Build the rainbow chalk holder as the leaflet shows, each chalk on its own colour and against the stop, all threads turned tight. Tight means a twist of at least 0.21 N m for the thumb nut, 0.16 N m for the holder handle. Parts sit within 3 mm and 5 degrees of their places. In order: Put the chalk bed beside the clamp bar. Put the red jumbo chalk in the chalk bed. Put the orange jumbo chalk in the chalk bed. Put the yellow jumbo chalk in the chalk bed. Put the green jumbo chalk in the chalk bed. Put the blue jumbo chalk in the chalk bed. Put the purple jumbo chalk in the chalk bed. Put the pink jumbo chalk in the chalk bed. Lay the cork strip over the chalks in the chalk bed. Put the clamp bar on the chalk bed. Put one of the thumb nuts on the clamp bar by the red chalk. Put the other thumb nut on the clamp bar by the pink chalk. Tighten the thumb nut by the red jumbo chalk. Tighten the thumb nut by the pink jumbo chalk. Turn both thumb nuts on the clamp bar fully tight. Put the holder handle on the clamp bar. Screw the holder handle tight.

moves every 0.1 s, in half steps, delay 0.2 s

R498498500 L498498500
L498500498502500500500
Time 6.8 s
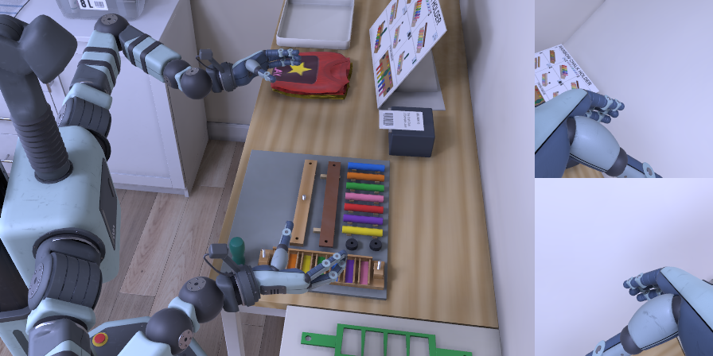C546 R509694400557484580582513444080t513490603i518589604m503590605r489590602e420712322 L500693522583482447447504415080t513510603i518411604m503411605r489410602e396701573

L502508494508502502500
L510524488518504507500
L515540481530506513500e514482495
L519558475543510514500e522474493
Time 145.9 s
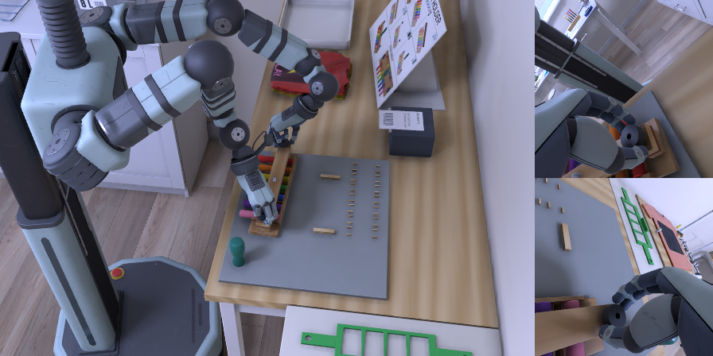C546 R486765479500600500564500423030t512517605i520560605m506561605r492536547e463658476 L499765541500600500597500523030t513482605i520440605m504439606r492465548e466679561

R498498500500410500500t501501500m499500500r500498506 L500498498500410500500m501500499r500501504
R498498498500422500500r500499505e505482426 L498498498500422500500
R498500498500426500500r500500504e497478428 L498498498500430500500
R498500500500432500500r500500503e493478426 L498498498500436498500
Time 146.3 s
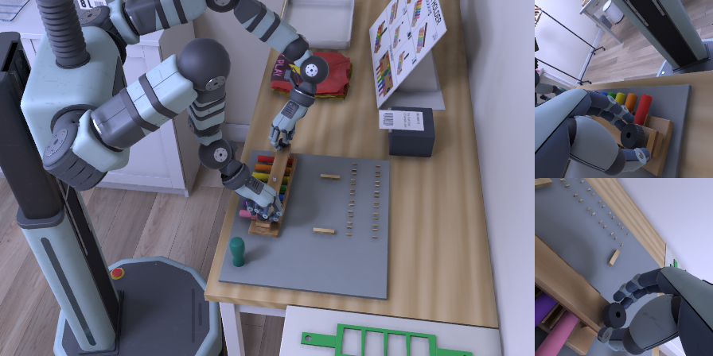C546 R485765479500600500599500483032t512516604i520561605m506561605r492534552e464653464 L499765541500600500559500581032t513483605i520439605m505438605r492466554e462672574

R498498500500436500500e495490412 L498498498500438498500
R498498500500436502500 L498498498500438500500
R498500500500432502500 L498498498500436500500
R498500502502426500500 L500498498500430500500e479482535
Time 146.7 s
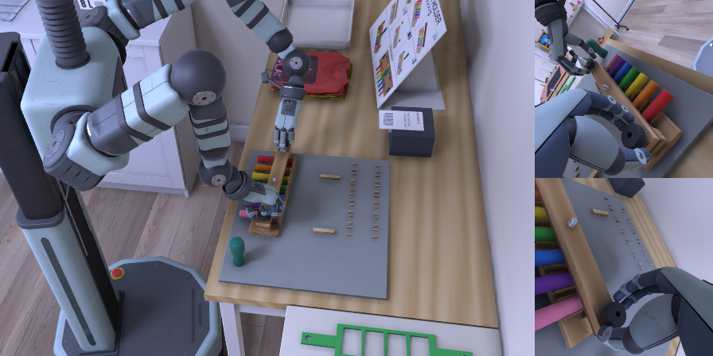C546 R485766479500600499595501532032t513517604i520561605m505561605r492534555e462651445 L499765541500600500514500599032t513483605i520439605m505438605r492467555e458666582

R498498502502418500500 L500498500500424500500
R498498502500410500500 L500500502500414498500
R496500502500402500500 L500500502502406498500
R496500502500400500500 L500498502502404500500
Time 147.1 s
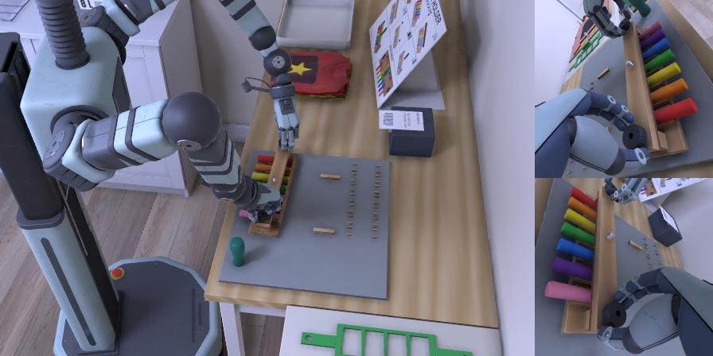C546 R485766479499600500563501578032t513517604i520561605m505561605r492534555e461655428 L499765540500600500459500591032t513483605i520439605m505438605r492467555e453661588

R498500500500400500500 L500498500500404500500
R498498500500404500500 L500498500500406498500
R496498500500410502500 L500500500500412500500
R494498500500412502500 L498498500500414500500
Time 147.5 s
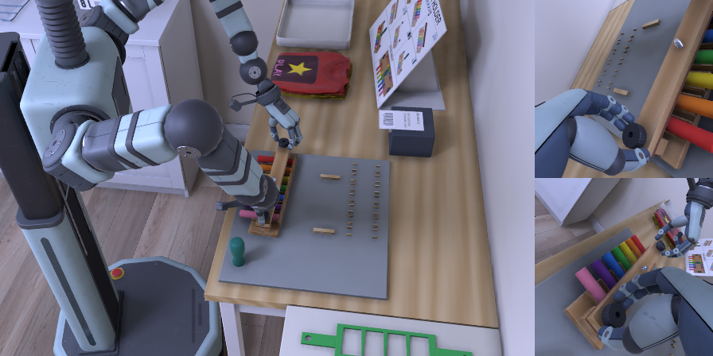C546 R485766479500600500493500600032t513517604i520561605m505561605r492534555e464657433 L499765540500600500409500542032t513483605i520439605m505438605r492467555e454657580

R496498500500414500500 L498498500502414500500e521508405
R496500500500410500500 L498500500502410500500
R496500500498406500500 L498500502500404500500
R496498502498424502500 L498498502500422498500
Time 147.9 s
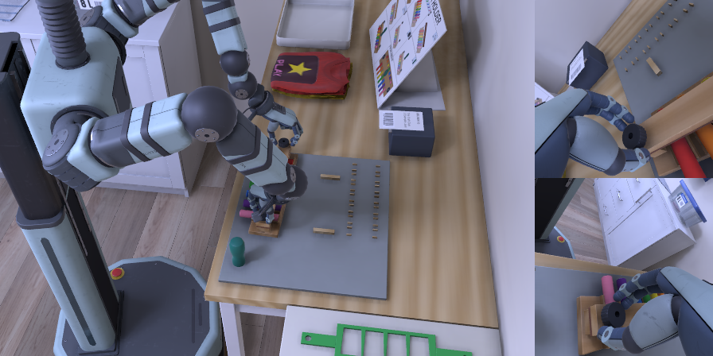C546 R485766479500600500433500574032t513517604i520561605m505561605r492534555e468660447 L499765540499600500402499479032t513483605i520439605m505438605r492467555e458658561

R498498502500462502500 L498498502502460498500
R496498500500492500500 L498500500
hold
hold
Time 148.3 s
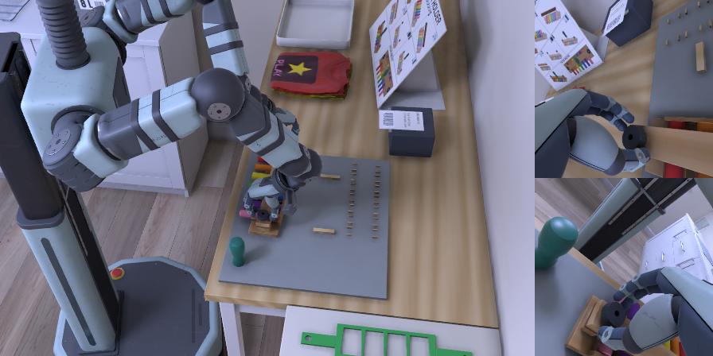C546 R485766480499600500408499539032t513517604i520561605m505561605r492534555e469662458 L499765540500600500421500439032t513483605i520439605m505438605r492467555e459661552

hold
R500500500500504500500t500502500i500498500m500498500 L498498502498502500500t500498500i500502500m500501500
R500500498500508500500t500505500i500495500m500495500 L496498500498506500500t500494500i500505500m500505500
R500498500500512500500t500505500m500495500 L498498500500510500500i500505500m500508500
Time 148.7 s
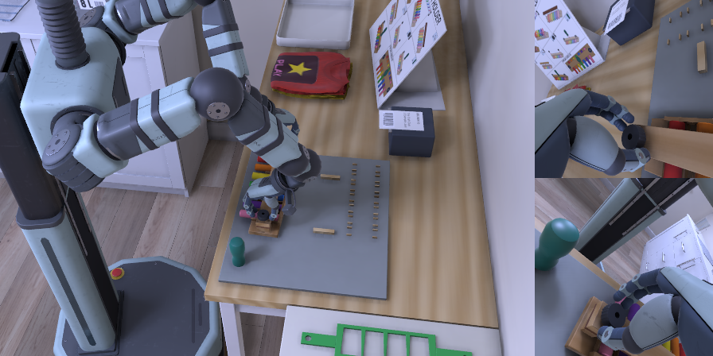C546 R485766479500600500408500540032t513517604i520561605m505561605r492534555e469662457 L499765540500600500421500439032t513483605i520439605m505438605r492467555e459661552

R498498500500520500500t500505500i500495500m500495500 L498498500500518500500t500495500i500505500m500504500
R498500500500550500500t500499500i500495500m500499500 L498500500500548500500t500500499i500505500m500505500
R498500500500580498500t500503499i500499500m500498499 L498502500500580500500t500495499i500501500m500502500
R498500500500592498500t501511498i499496499m500494498r500500498 L498500502498590500500t500488497i499504499m500505498r500499499
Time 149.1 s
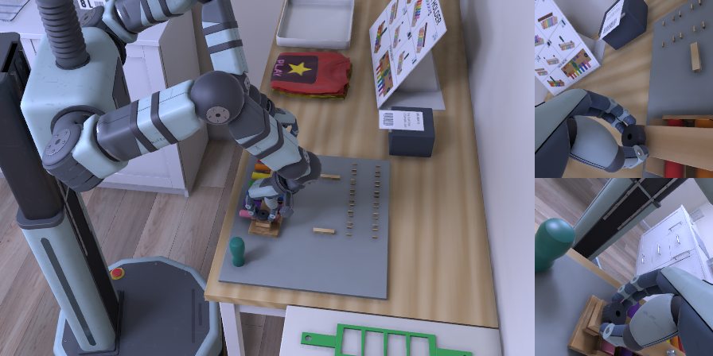C546 R485766479499600500415500552023t512521605i520556606m505557606r492534555e469661451 L499765540500600499414499450023t513479605i520444605m505443605r492467555e458659556

R500498502500590500500t502514496i499495498m500493497 L498498502498588500500t500481495i499507498m500507497r500500497
R500498502500588500500t502512497r500500497 L498498502498588498500t500481494i499508497m499508496
R500500502500588498500t502513497i499493498m500491497 L500498502498588498500t500481494i499509497m499509496r500500498
R498498502500590498500r500500498 L500498502498592500500r500500498
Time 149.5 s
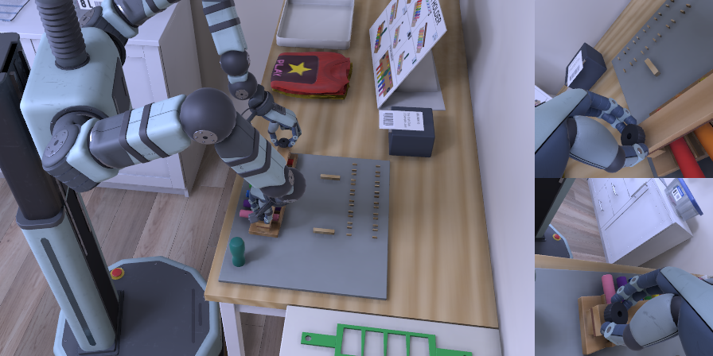C546 R485766479499600500466500594021t512522604i520555605m505557605r492534554e465658435 L499765540499600500401499513021t514478604i520445605m506444605r492466553e455657577

R498498500500594500500t502514496r500500498e483494461 L498498500500596500500r500500498
R500500500500598500500 L498498500500598498500t499482495r500500498
R500500498500600498500t502513497i498495499r500500498 L498498500498600500500
R500498498500592498500r500500498 L498498502498594500500r500499498
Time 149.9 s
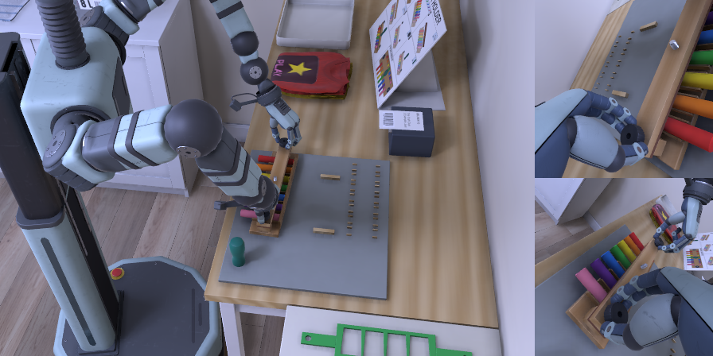C546 R485766479499600500534501594020t513522604i521554605m506557605r492534551e461656427 L499765540500600500432500573020t514477604i520445605m505444605r492466550e453660587

R500498498500580498500t502513496i498494498r500500498e510490546 L498498502498580500500
R500498498498572500500t501513497r500501498 L498498502500570500500
R500498498498568500500i499493498 L498498500500566500500t499483494m500510496r500499499
R498498500500564498500t500512497e508490608 L496498500500564500500
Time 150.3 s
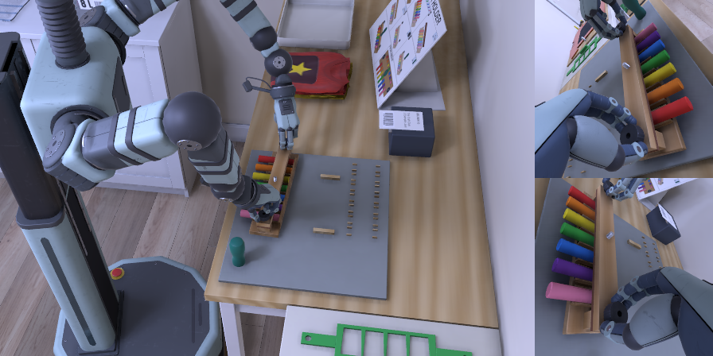C546 R485766479499600500584501554021t514523604i520556605m506557606r492534549e462653437 L499765540500600499491501600020t514477604i521445605m504444605r492465548e457665583

R498498500500564498500e511508586 L496498502500560500500t498486496i498508498m501509497r500499499
R498498498500566500500t501514496r500501499e509518582 L496498500500562500500t498489497i498507498m501508497
R500498498500570498500t501516495i499493498m499491497e509526580 L496498498500568498500
R500496498500574498500t501513496i499494498m499492497 L496498500500572500500
